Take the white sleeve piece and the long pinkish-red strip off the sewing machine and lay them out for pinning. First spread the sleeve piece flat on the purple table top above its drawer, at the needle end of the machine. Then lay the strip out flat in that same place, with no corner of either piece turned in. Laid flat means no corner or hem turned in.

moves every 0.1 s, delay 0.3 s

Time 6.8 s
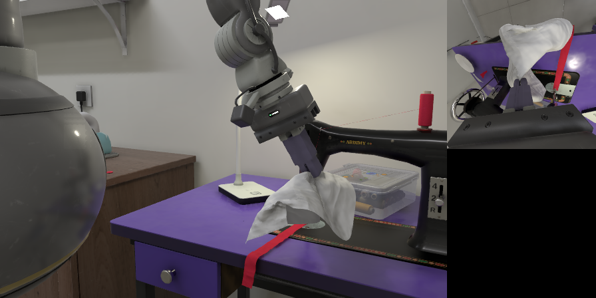C508 R536531410548588500423542548002e480400415

hold
R493500504501500501500
R485500509502500502500
R470499517503500504500
R458499524504500505500
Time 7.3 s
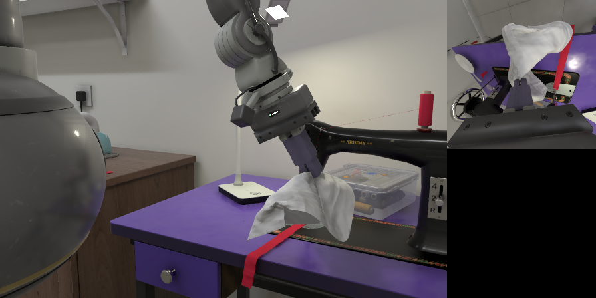C508 R535531410548588500423542548002e480400415

R448499530504499507500
R444501532505499508500
R446505532506500510500
R449511530507500512500
R454520527508500514500
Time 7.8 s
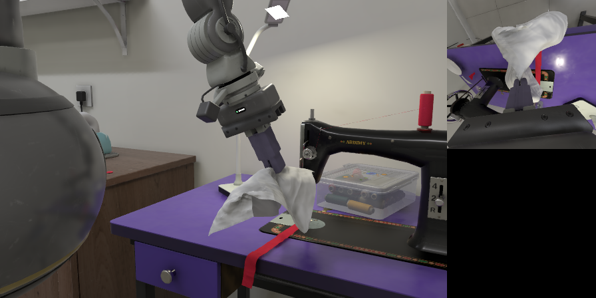C508 R514531422539592507419531550002e472396417

R459527524509500516500e540516485
R465532522510500515500
R472533521509500513500
R477533519506500509500
R481532517
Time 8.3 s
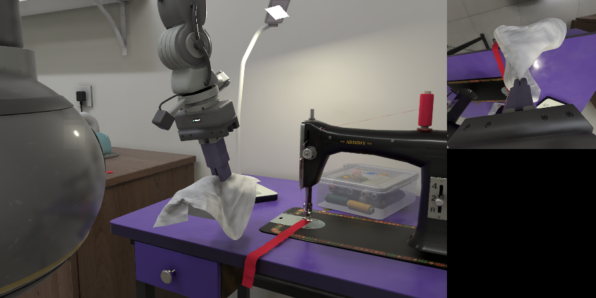C508 R495542433520596518415507553002e480399415

R485531516
R488528517
R492524519
R494520521501502500500
R499515522501506500500
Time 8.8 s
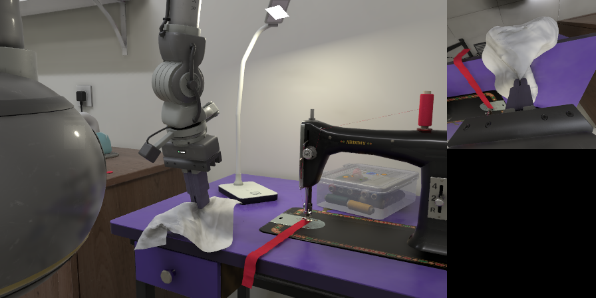C508 R488555440514597521415501553002e485414419

R503510523501511500500
R507506522500515500500
R508503521500519500500
R507502516500520500500
R506501512500521500500
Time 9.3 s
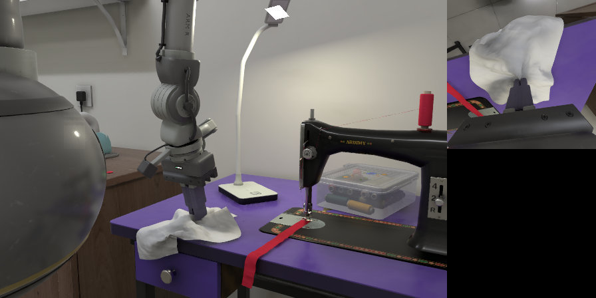C508 R488561450516597520422500562002e479421426

R505501507500521500500
R505501505500522500500
R505501503500522499500
R504501503500522499500
R504501503500520499500
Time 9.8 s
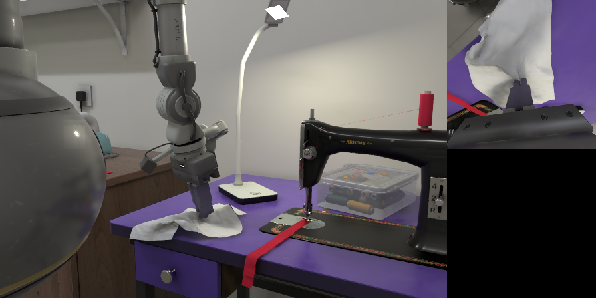C508 R491562455521597514446500584002e469423432

R504502503500518500500
R503504503500514500500
R502505503500509500500
R501505502
R501505500
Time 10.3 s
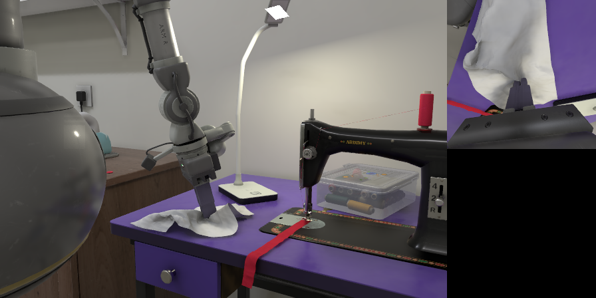C508 R493564457525597507475500597002e455426438

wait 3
R500503500500500500540
R500503500500500500540
R500503500500500500540
R500503500500500500540
R500503500500500500540
R500503500500500500538
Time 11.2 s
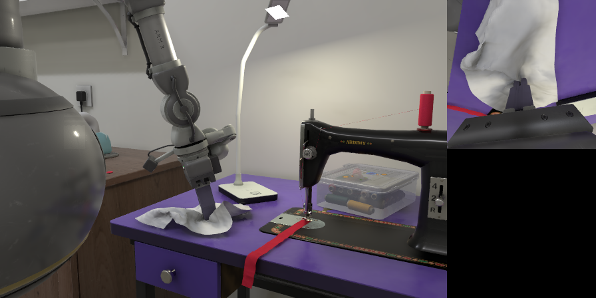C508 R493564457525597506477500597002e453428439

hold
hold
R500502499
R500499499
R500494499500499500500
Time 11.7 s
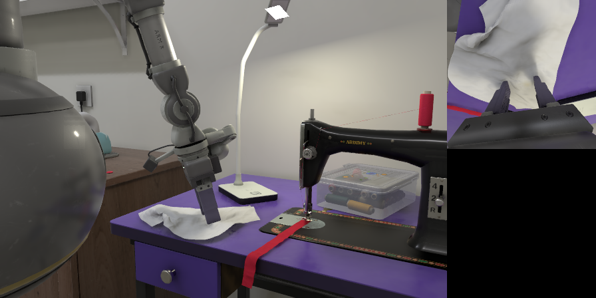C508 R493564458525597506478500597050e452429439

R499487499500498500500
R497480498499496500500
R494480497499491500500
R492483497498487499500
R491488497497483499500
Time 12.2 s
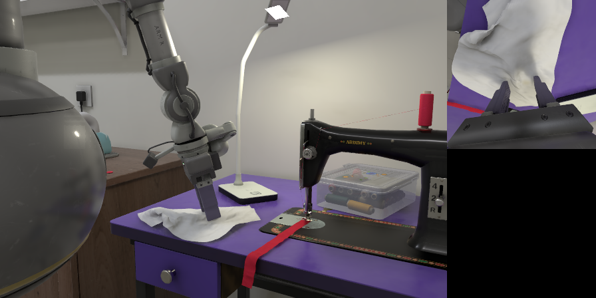C508 R493561457525597506475500597050e452425438

R489491497496480500500
R488492498497479500500
R488493496497479500500
R489492497497479500500
R488492497496478500500
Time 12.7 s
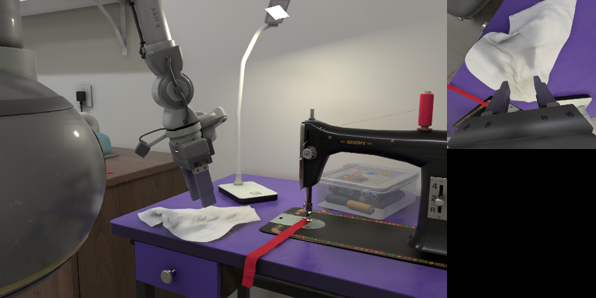C508 R489555456524597508451504587050e454417436

R489492497496478500500
R488493497497479500500
R488493496497479500500
R488492496497479500500
R488492497496479500500
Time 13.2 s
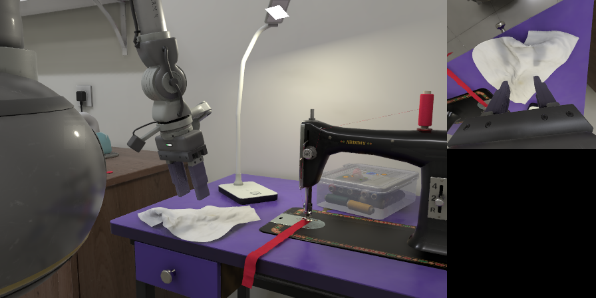C508 R484552455521597511425509566050e456413433

R488493497496479500500
R488493497497479500500
R488492496497479500500
R488492496497479500500
R488492497496479500500
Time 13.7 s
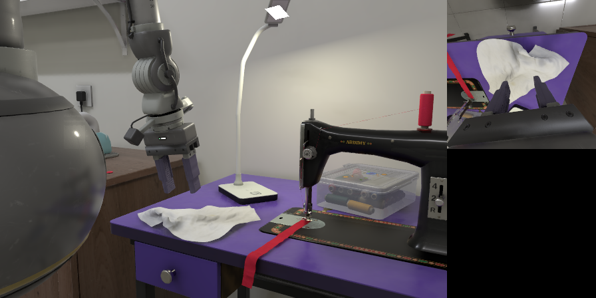C508 R478548453517598512408512537050e455408432

R488493497496479500500
R490493497497480500500
R492495497498485500500
R494496498498490500500
R496498499499495500500
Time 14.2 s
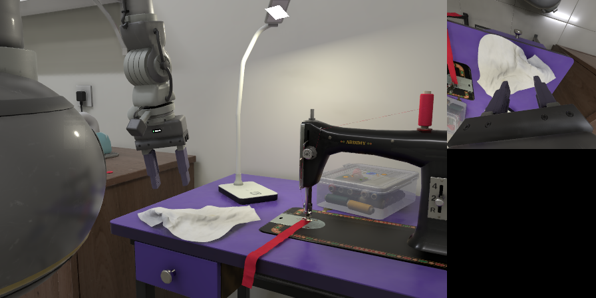C508 R473545452513598512401513502050e454405430

hold
hold
hold
R500502500499497501500
R499505501498494501500
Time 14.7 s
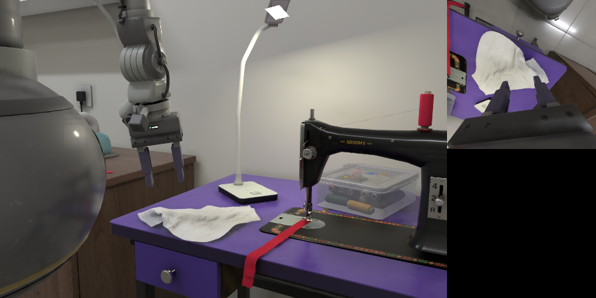C508 R471544451513598512401513495050e453403430

R498509503497489502500
R496513505495485503500
R495516505494482504500
R495518505493480505500
R495518505494480505500
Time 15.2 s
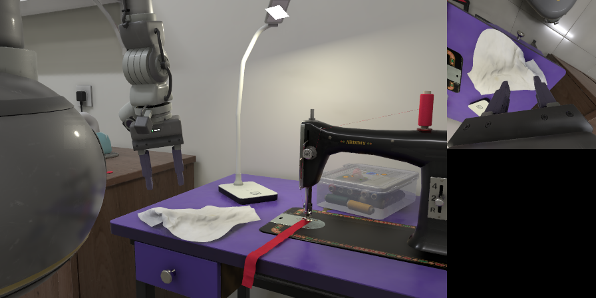C508 R471547452509599510402511484050e455406431

R495518505494481504500
R496519504496486503500
R497521503497490502500
R499522501
R499521500
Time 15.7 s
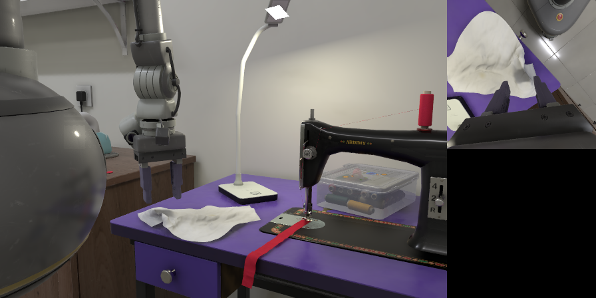C508 R468555454501600501411502455050e460415433

R499517500
R500514500
R500510500
R500506500
hold
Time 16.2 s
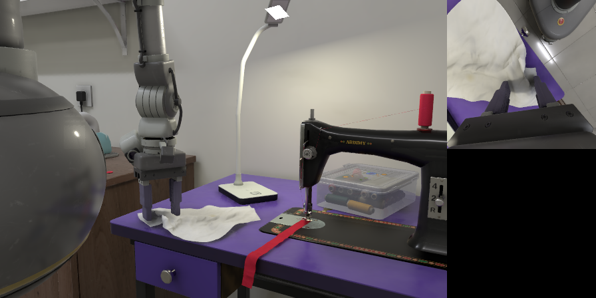C508 R468564455500600500413500452050e461423435

R500502500
hold
hold
R500502500500500500536
hold
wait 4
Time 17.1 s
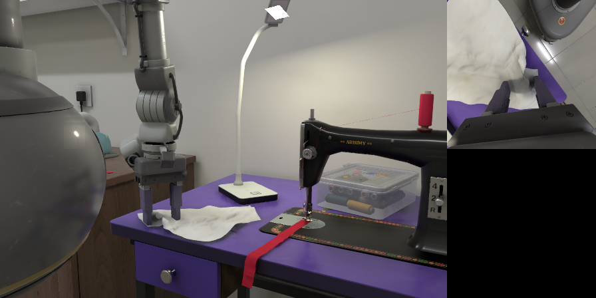C508 R468565455500600500413500452063e461424436

hold
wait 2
R500497499
R500491499
R501480498501499500500
R503473495503497499500
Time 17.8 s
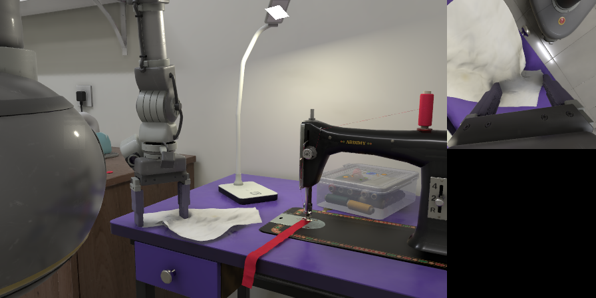C508 R468565455500600500413500452086e461424435

R507473489506495497500
R512478483509492495500
R516483477512489494500
R519486473513488493500e519484486
R519488472514487492500
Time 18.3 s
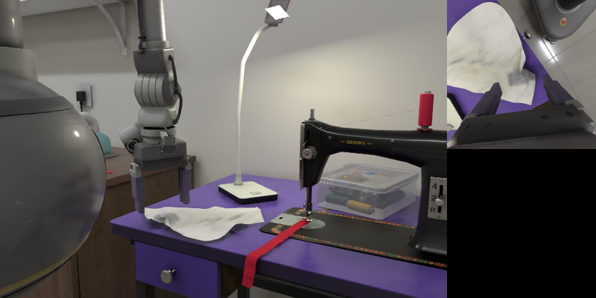C508 R470556452503600507416506447086e462414432

R519489471515487492500
R519489472515486492500
R519488472515487492500
R519488472515487492500
R518489471515487492500
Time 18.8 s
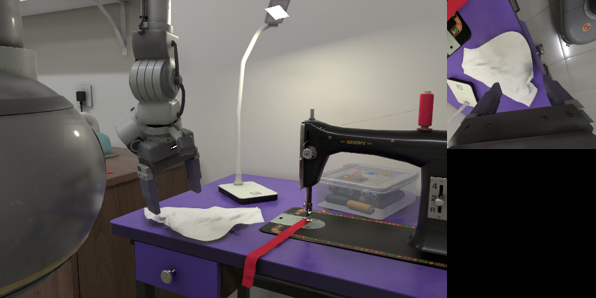C508 R480549438511594532432531434086e472410426

R520494470515488491500
R522500469515490489500
R524508468516493488500
R526514467516494486500
R528517465516495486500
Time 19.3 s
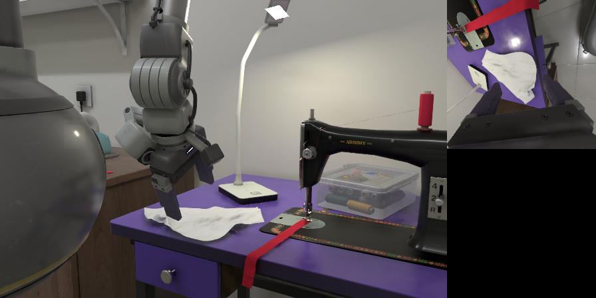C508 R487546426515583553448552432086e485417421

R528518465515496485500
R527518466516496485500
R524520469516497485500
R520522475517498486500e525564459
R515525483517501487500e525558449
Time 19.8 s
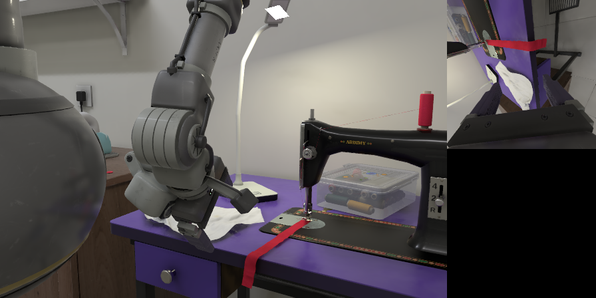C508 R499553411525564573468576444086e502445412

R511527490517502488500e521553446
R507527494516503490500e515549447
R504521497513503492500e508538458
R503515498509502495500e504527469
R502507499504501497500e501513484
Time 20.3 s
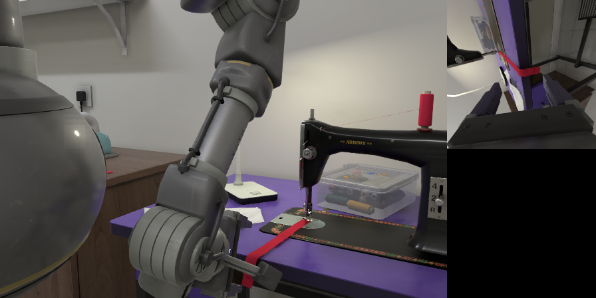C508 R506566404536534587486594469086e511472390

hold
hold
hold
hold
R502502506e503498494
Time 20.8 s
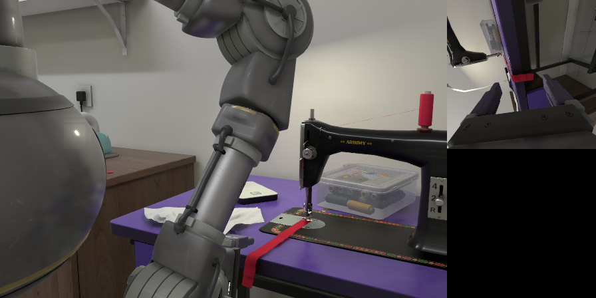C508 R507568403539528588489596475086e512478382

R505504512e506496488
R509505520e508494485
R512504524e508492487
R514502525500500500500e505491495
R514499523
R510497516
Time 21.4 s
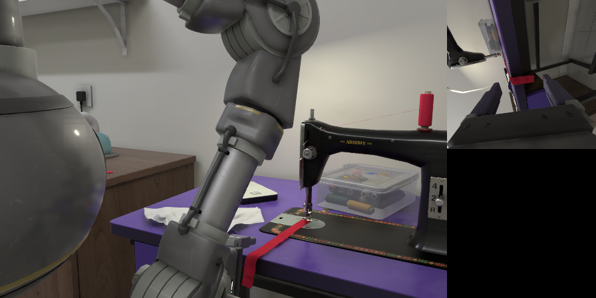C508 R509570409539528588489596475086e515477378

R505495509
R500494500
R497493494
R494493490
R493492489
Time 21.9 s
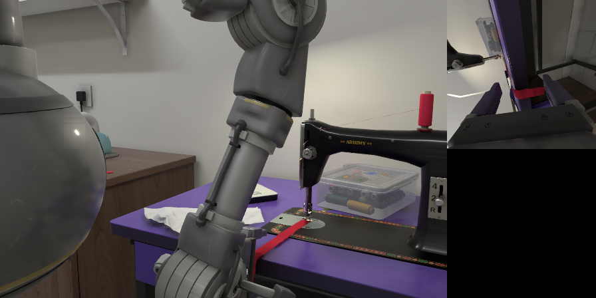C508 R513569416539528588489596475086e516473379

R493491490
R494490490
R495489491
R495489492
R496490494
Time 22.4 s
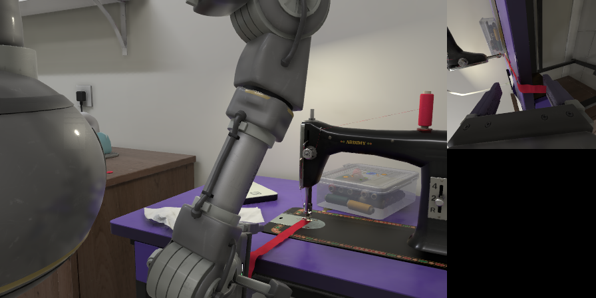C508 R511566412539528588489596474086e516471378

R497492496
R498495498
hold
hold
hold
